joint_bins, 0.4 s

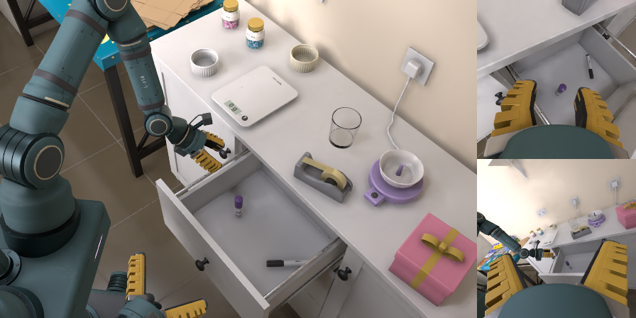R joints 5 10 -4 147 97 63 35, 404 -59 549, 41 91 -7, 85 -41 -32, 87. L joints 68 38 14 132 136 39 -21, 405 428 241, 76 -2 -65, 2 -100 5, 53. Torso joints 101. Camera 538 -372 1310, -6 60 -80, 99 11 1

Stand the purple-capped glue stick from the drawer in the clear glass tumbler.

128 128 128 128 128 128 128 254 83 166 113 107 199 137 92 149 128
